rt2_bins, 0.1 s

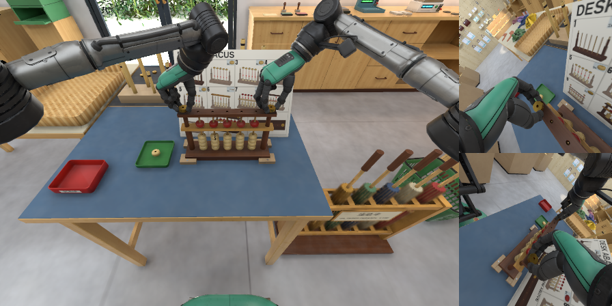R 599 -118 191, 1 1 -100, -24 97 1, 18, tips 15 31 124, 24 63 125, 7 64 125, -10 42 56, -22 42 51. L 597 134 192, 2 0 -100, -30 -95 0, 18, tips 14 -29 124, 24 -62 125, 6 -62 125, -10 -43 56, -22 -42 51. Base. Camera 160 0 475, 68 0 -74, 0 -100 0

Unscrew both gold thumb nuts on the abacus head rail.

0 127 128 128 128 128 131 247 128 128 128 128 128 128 128 128 128 128 128 128 128 128 128 129 128 129 128 129 131 248 128 128 128 128 128 128 128 128 128 128 128 128 128 128 128 128 128 128
